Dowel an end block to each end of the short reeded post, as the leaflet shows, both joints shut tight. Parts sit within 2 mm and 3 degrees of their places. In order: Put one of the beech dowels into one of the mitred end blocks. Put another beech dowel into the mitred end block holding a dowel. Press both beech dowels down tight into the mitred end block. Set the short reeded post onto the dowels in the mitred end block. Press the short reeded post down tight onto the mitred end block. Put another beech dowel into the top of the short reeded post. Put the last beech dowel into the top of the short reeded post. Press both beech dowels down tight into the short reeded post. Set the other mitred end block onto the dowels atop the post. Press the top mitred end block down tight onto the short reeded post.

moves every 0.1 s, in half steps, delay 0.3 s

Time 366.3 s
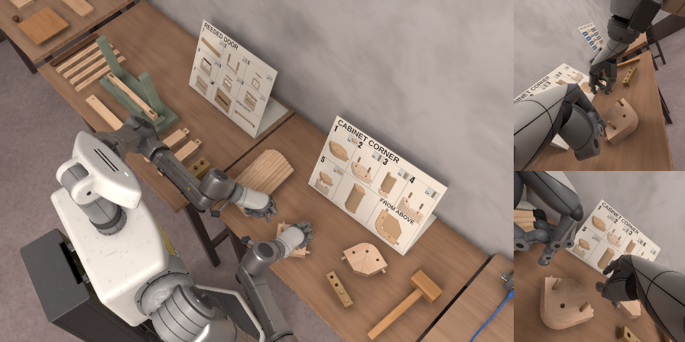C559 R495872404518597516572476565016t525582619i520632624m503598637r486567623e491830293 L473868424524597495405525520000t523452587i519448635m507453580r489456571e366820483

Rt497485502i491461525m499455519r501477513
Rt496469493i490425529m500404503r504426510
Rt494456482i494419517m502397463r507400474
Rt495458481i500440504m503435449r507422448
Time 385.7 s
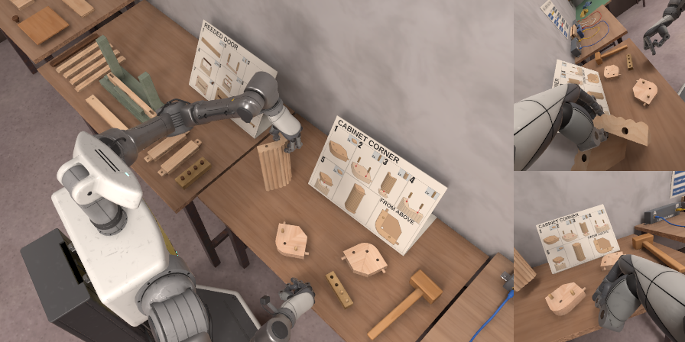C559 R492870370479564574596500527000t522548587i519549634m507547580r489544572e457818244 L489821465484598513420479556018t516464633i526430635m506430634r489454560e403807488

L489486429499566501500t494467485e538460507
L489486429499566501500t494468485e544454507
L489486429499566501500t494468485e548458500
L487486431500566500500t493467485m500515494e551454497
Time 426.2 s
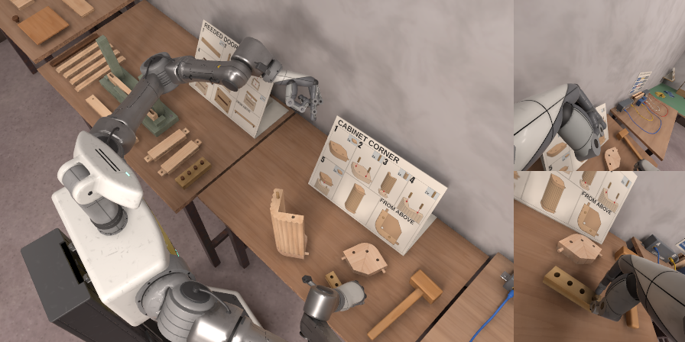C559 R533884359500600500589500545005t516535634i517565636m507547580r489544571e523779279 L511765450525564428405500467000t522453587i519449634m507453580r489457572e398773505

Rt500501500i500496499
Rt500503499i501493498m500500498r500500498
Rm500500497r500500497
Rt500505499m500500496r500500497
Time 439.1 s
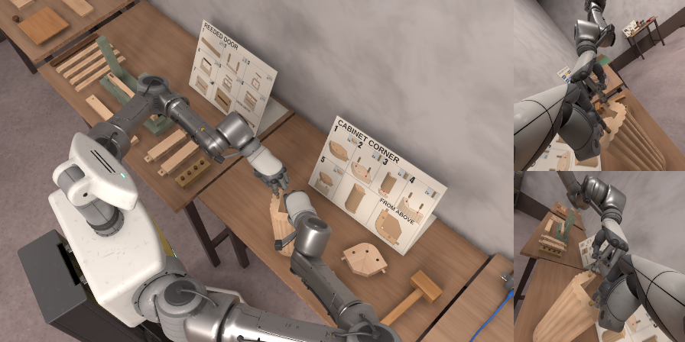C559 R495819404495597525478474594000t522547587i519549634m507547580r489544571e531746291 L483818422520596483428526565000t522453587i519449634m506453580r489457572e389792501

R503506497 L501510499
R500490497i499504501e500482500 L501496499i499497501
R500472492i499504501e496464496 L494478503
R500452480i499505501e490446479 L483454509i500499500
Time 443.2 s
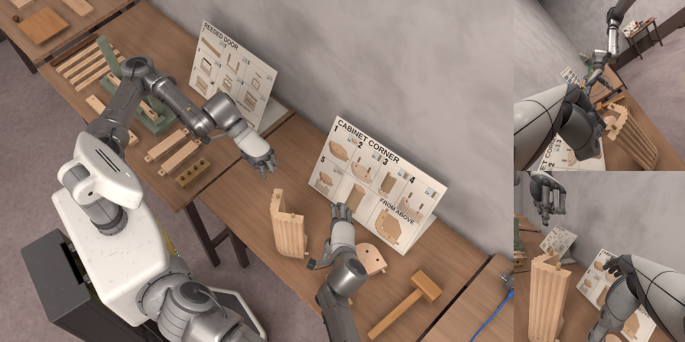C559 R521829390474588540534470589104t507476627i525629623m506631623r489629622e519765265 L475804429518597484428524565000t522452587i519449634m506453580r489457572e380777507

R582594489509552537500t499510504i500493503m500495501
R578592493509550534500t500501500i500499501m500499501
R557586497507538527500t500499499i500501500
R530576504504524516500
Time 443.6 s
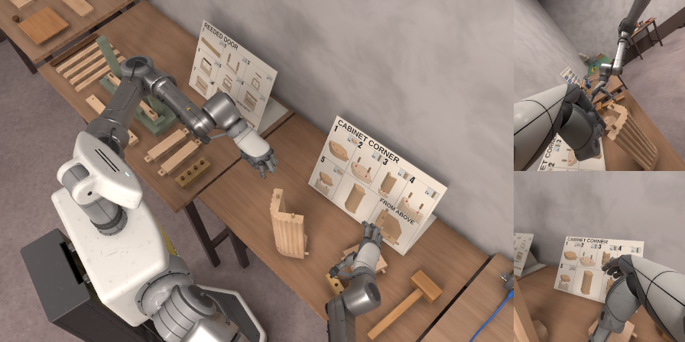C559 R538848389468576556570478568104t507476626i525626626m506627626r489626624e509790263 L475804429518597484428524565000t522452587i519449634m506453580r489457572e380777507

R510562510500512506500
R499554513500506500500
R496532510
hold
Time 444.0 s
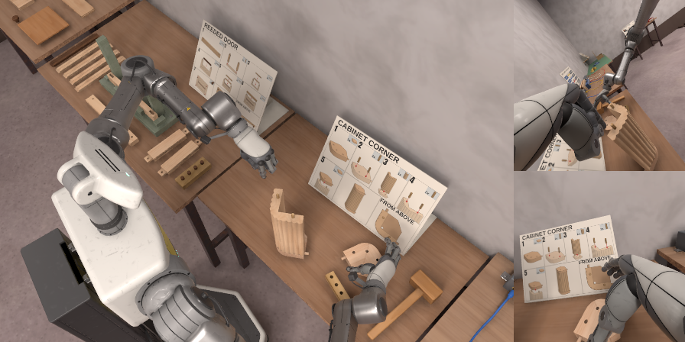C559 R551866388470567568588492547104t507478627i525625627m506626627r489626623e503807269 L475804429518597484428524565000t522452587i519449634m506453580r489457572e380777507

hold
hold
hold
hold
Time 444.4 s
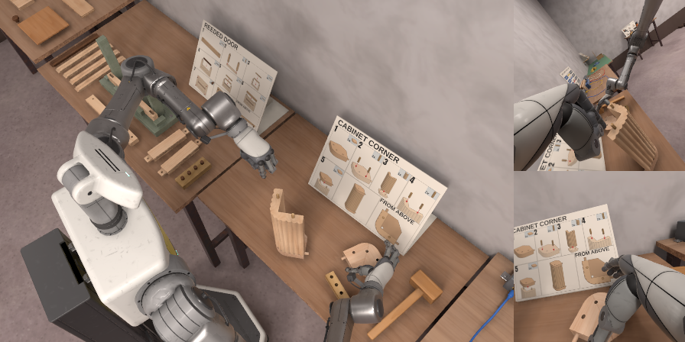C559 R551873390471567569589492545104t507477626i525626627m506626627r489626623e500813273 L475804429518597484428524565000t522452587i519449634m506453580r489457572e380777507

R500498500
R501498501
hold
hold
hold
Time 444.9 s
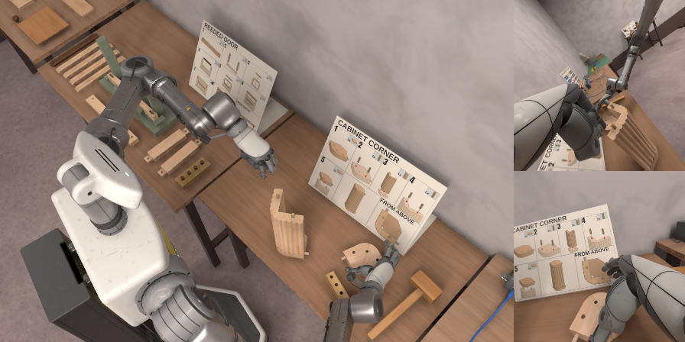C559 R551873390471567569589492545104t507477626i525626627m506626627r489626623e500813273 L475804429518597484428524565000t522452587i519449634m506453580r489457572e380777507

R496518504
R492540508
R489550511499500501500
R490546510
R492534508
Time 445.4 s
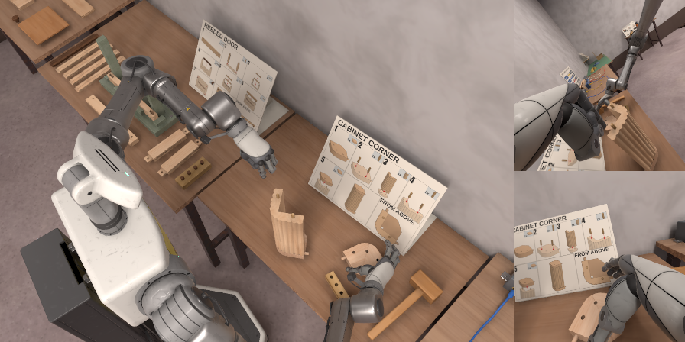C559 R551874391472567569589492545104t507477626i525626627m506626627r489626623e500814274 L475804429518597484428524565000t522452587i519449634m506453580r489457572e380777507

R494524506
R496520504 L496498499
R497518503
R496510504
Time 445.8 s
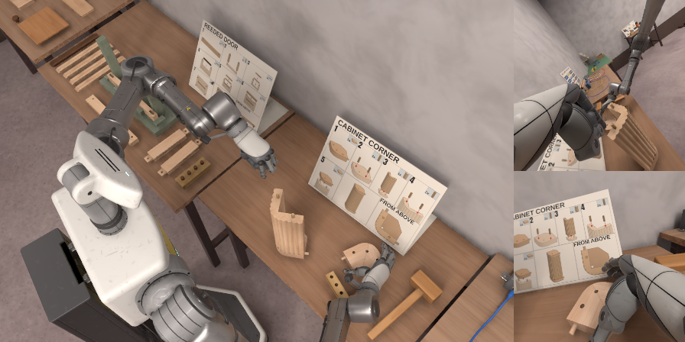C559 R549884393471567568589493545104t507477626i525626627m506626627r489626623e497819279 L475804429518597484428524565000t522452587i519449634m506453580r489457572e380777507

hold
hold
hold
Rt500502502m501490505r500489505
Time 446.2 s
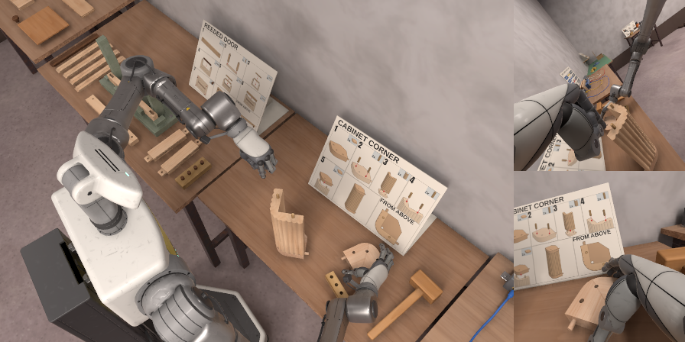C559 R549888394471567568589493545104t507477626i525626627m506626627r489626623e496821281 L475804429518597484428524565000t522452587i519449634m506453580r489457572e380777507

Rt502513506m501488505r500485505
Rt501511505m500488504r500485505
R499498499t502515505m500487503r500486504
Rt503521505m500499503r500498503
Rt503519505m500488503r500489503
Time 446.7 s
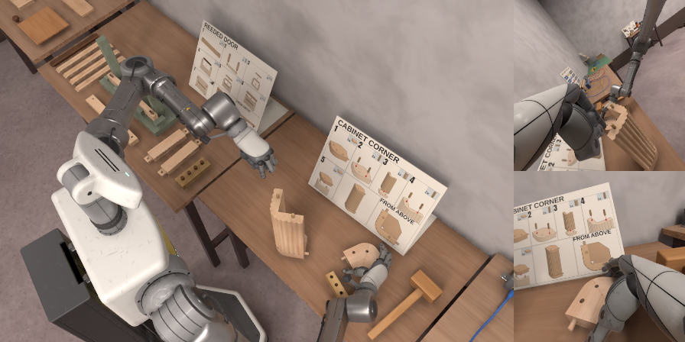C559 R549888394471567568589493545104t508484630i525626627m507617632r489615628e496822281 L475804429518597484428524565000t522452587i519449634m506453580r489457572e380777507

Rt503521505m500486502r500484502
Rt504525504
Rt505530504
Rt505534504r500484501
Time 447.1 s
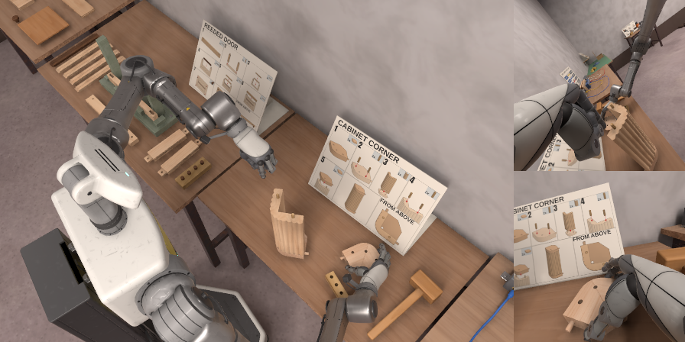C559 R549888394471567568589492545104t510495634i525626627m507612635r489610631e496822281 L475804429518597484428524565000t522452587i519449634m506453580r489457572e380777507

hold
Rt505533504
hold
Lt499500511i498485504m500499505r500500501
Lt495513534i498455503m499486524r499499513
Lt489542545i501429491m498450541r497474542
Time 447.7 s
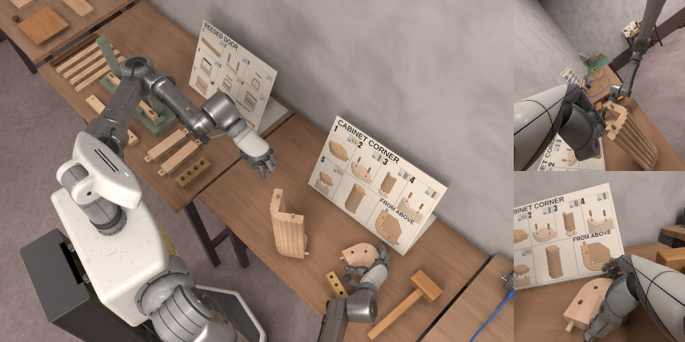C559 R549888394471567568589493545104t509494634i525626627m506612635r488610631e497821281 L475804429518597484428524565000t522452587i519449634m506453580r489457572e380777507

Lt486573526i504428477m498420530r497426545
Lt488573497i507450474m501421507r500404521
Lt494548484i506477483m502451491
Lt498521487i504492493m502479491
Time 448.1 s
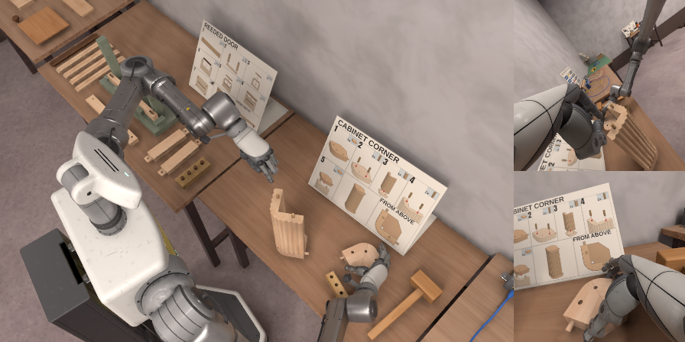C559 R549888394471567568589493545104t509494634i525626627m506612635r488610631e497821281 L475804429518597484428524565025t518464620i517408638m505439606r488455589e380777507

Lr501490493
Li501499499
Lt500501498
hold
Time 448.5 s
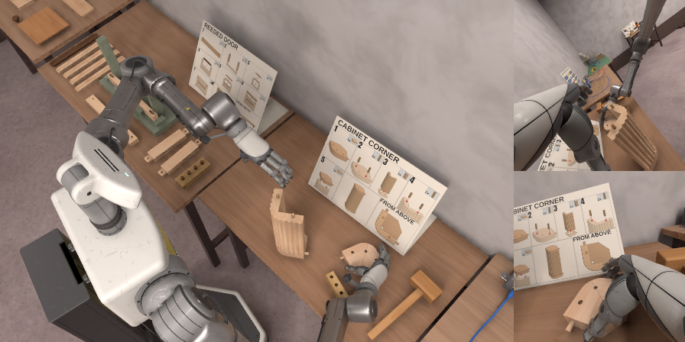C559 R549888394471567568589493545104t509494634i525626627m506612635r488610631e496821281 L475804429518597484428524565104t506535620i524359613m506360614r488360611e380777507

R500500500 Li500502502m500501502r500502502
R500490500 Lt500497502i500506506m500505505r500505506
R500476500 Lt501493505i500509509m500508508r500508508
R497454500 Lt501492508i500511509m500510509r500510510
R493432499506500497500 Lt501488509i500511509m500511509r500511509
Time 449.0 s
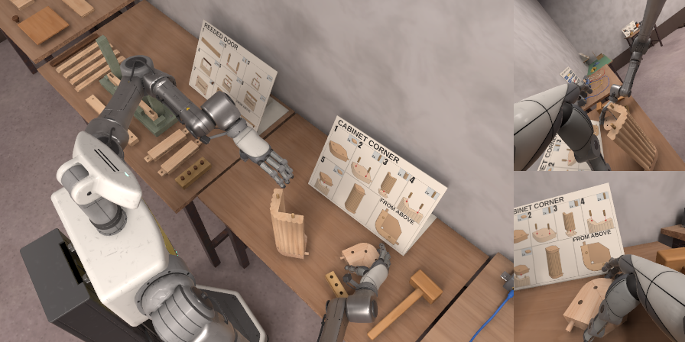C559 R549887394471567568589493545104t509494634i525626627m506612635r488610631e497821281 L475804429518597484428524565104t506539615i525359613m506358613r489358609e380777507

R477404497521498484500 Lt501490507i500506505m500505505r500505504
R462382496540498472500 L500498497497500503500t500496503i500504504m500505504r500506504
R455372492551498463500 L518492496482496518500i500502502m500503502r500503502
R453372490552498462500 L540486494465494535500t500501500i500502501
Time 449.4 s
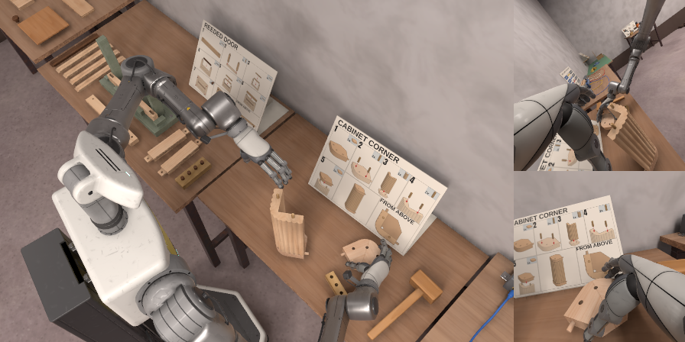C559 R549877394472566570589490545104t509494634i525626627m506613635r487611630e497819277 L475804429518597484428524565104t507528624i525371624m506370624r489370620e380777507

R453374493554498460500e404558506 L555482493455492545500t500499500
R452376494555498462500 L558482493453492547500
R443378494555498462500 L554482491453492547500t499501500i500501501m500501501
R439378496555498462500 L548484491453492547500t499494503i500505502m500503501
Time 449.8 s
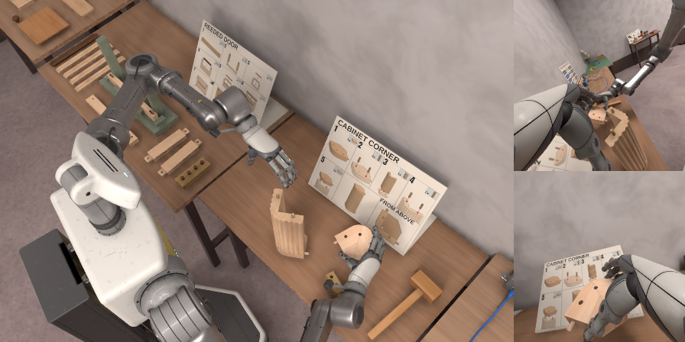C559 R540850393486545588581454537104t509494634i525626627m506613635r487611630e479828270 L480802428502595468422521559104t507525626i525374627m506374627r489373623e385775507

R436378496557496460500 L548486491455492548500t500499500i500499500m501500500
R435380497557496460500 L549488490456492547500i500499499m500499500
R435382497557498460500 L551488489455492545500
R429386497555498459500 L548490489455492545500
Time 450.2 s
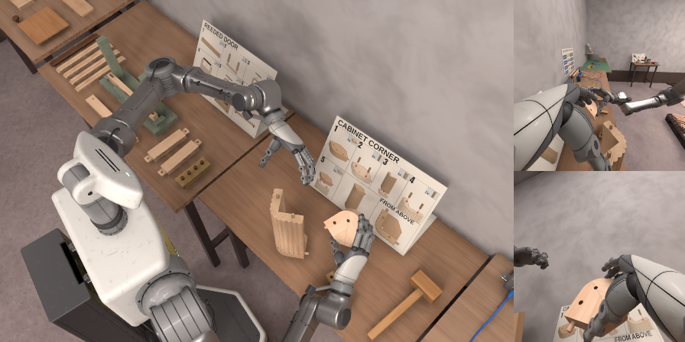C559 R529824392493513599563424515104t509494634i525626627m506613635r487611630e462838274 L490798425474575439413511549104t507522628i525377628m506376628r489373623e400776504

R414396499555496459500 L547490490456490547500
R405414499551496463500e479522569 L547490487456490547500
R434446499535496476500e486516551 L545490486453492547500
L544492484453492547500
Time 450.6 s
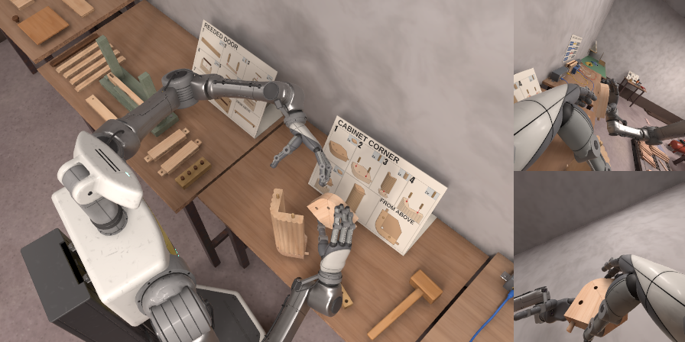C559 R516799391491478597538409483104t509494634i525626627m506613635r487611630e455844285 L500795422458539418410495543104t507523627i525375627m506374627r489373623e412783497

L545492483455490548500
L544492482455490548500e524552453
L541490482453492547500e517568443
L537490483458492542500e513568442
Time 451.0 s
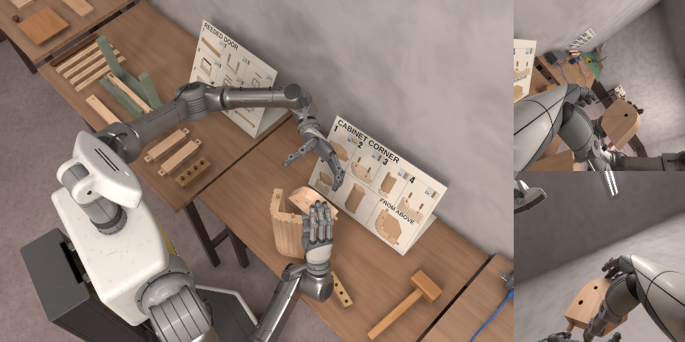C559 R505789391485462591525409466104t509494634i525626627m506613635r487611630e451847294 L510791419457496410412478543104t507523627i525375627m506374627r489373623e421790489

L523492489473494527500
L506496494489496511500
hold
hold
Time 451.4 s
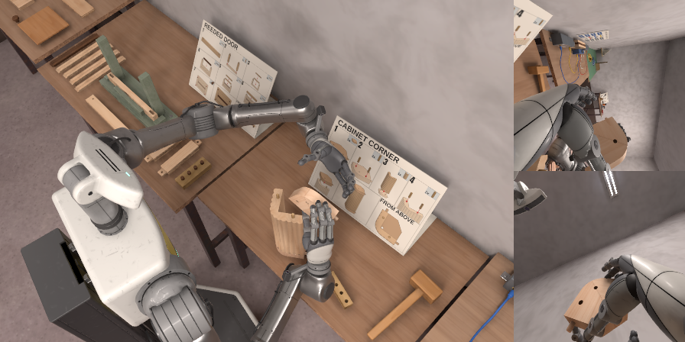C559 R505789391485461591526410466104t509494634i525626627m506613635r487611630e452847294 L519788415470457415419464547104t507523627i525375627m506374627r489373623e425802479

hold
hold
L499498499
L499498501
hold
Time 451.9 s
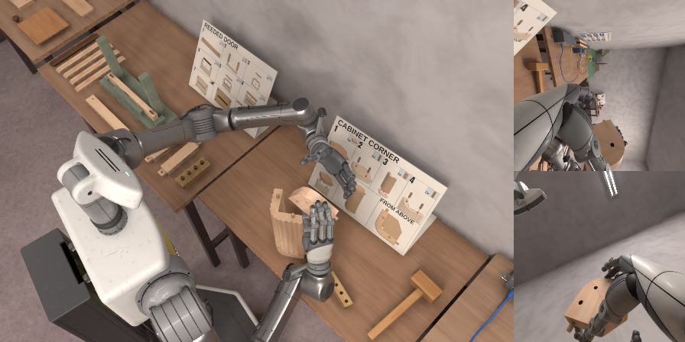C559 R505789391485461591526410466104t509494634i525626627m506613635r487611630e452847294 L520788415472454416420463547104t507523627i525375627m506374627r489373623e424804477

hold
hold
L483494472500504500500
L470490445500506503500
L463488432500506503500
